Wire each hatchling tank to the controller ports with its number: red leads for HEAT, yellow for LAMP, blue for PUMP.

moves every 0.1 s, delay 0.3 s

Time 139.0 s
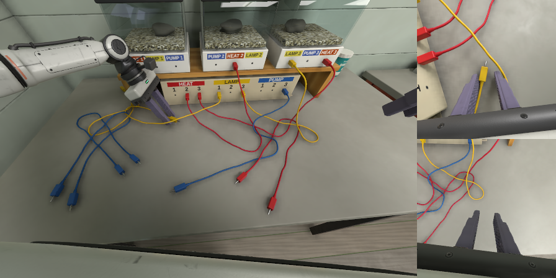C551 R600552312502593537600500493030e636527233 L463601356541591493484500401034e398531296 E504551

L503501499500503500500
L506501498500505500466
L505501499
L502500500500501500500
hold
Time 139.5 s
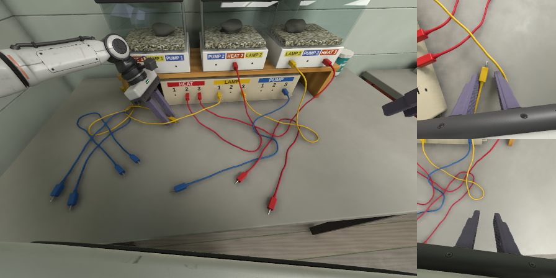C551 R600552312502593538600500493030e636527233 L463601356540591492481500402034e399531297 E504551

hold
hold
hold
hold
L500494500
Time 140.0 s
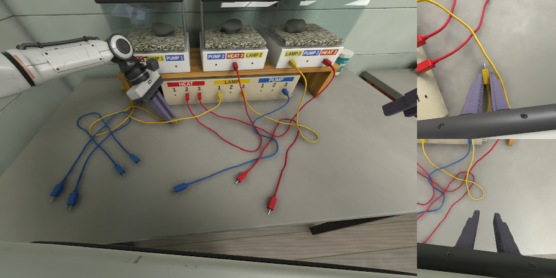C551 R600552312502593537600500493030e636527233 L464602356540591491478500403014e400531297 E504551

L499488501500499500500e499490498
L499485502501493500500e494489496
L499484502500486500500e489489492
L498484501500483500500e488490492
L498484501500483500500e488491491
L499484501500483500500e490488491
